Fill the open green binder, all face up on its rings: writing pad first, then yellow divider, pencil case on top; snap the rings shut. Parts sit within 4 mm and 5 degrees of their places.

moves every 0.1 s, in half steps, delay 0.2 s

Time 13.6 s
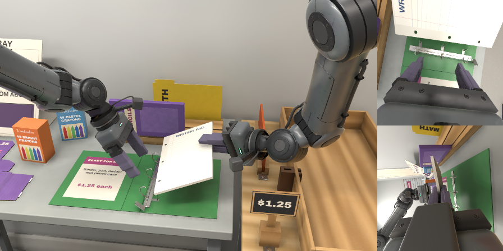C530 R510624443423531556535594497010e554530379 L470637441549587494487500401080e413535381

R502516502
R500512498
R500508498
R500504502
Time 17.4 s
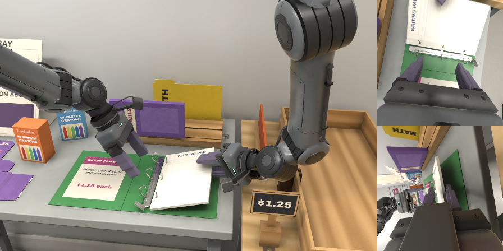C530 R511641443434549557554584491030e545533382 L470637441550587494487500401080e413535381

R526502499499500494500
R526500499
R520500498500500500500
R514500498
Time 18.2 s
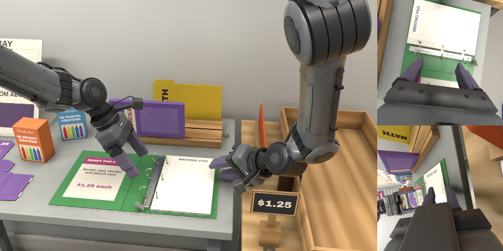C530 R519642442439555557561578489030e548532380 L470637441549587494487500401080e413535381

R500500500500500500510
R500492500500498500500
R498482500502494498500
R500468504505488493500
R499456506507484491500
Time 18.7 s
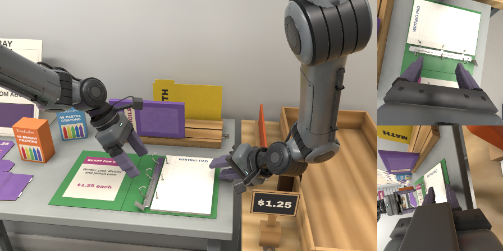C530 R519641442439555556561578490032e549531377 L470637441549587494487500401080e413535381

R499446512509478489500e515484460
R498440518513472486500e523484471
R501442526512470484500e531484486
R500448530512470484500e534486500
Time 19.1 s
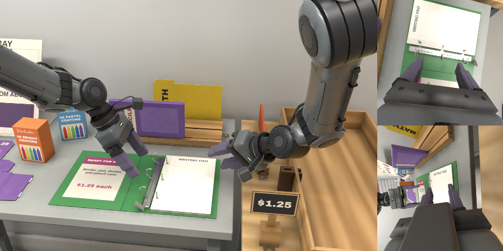C530 R519631444435557550568573504040e552528369 L470637441550587494487500401080e413535381

R500452536513468486500e534490516
R501454542513468486500
R504456548512470484500
R504458548512470484500
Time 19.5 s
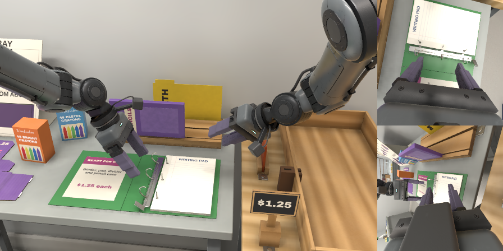C530 R519618453431561539572562531040e560525371 L470637441550587494487500401080e413535381

R504460552513470486500
R506462556513470486500
R505464556512470484500
R505464558512470484500
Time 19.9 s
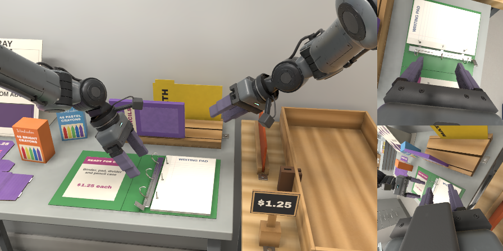C530 R520609464431566529569550553040e567524382 L470637441550587494487500401080e413535381

R503466560513470486500
R503468562512470484500
R503472560512470484500
R501474562512470484500
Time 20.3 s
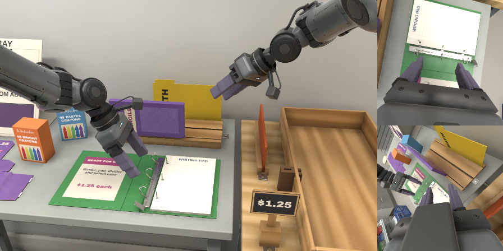C530 R521602476433571521561538570040e571522397 L470637441549587494487500401080e413535381

R499480563510470485500
R495486561510470485500
R491494561512470484500
R489502560512470484500
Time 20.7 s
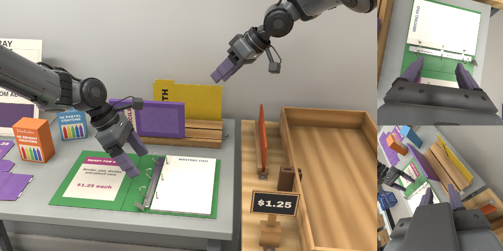C530 R521597491439578511544522587040e571518415 L470637441549587494487500401080e413535381

R484510556513470486500
R482518552513472486500
R479526545511476487500
R480530537509480489500
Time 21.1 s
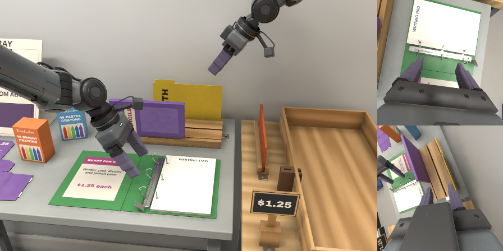C530 R518598503445583506527511596040e564515432 L470637441549587494487500401080e413535381

R483528524507484491500
R487524514505490493500
R491518505502496496500
R494512503500498498500
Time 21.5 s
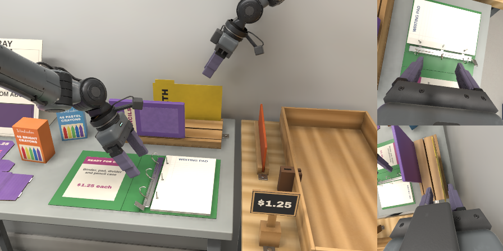C530 R514604510450587504514504599040e556513442 L470637441549587494487500401080e413535381

R496506500
hold
hold
hold
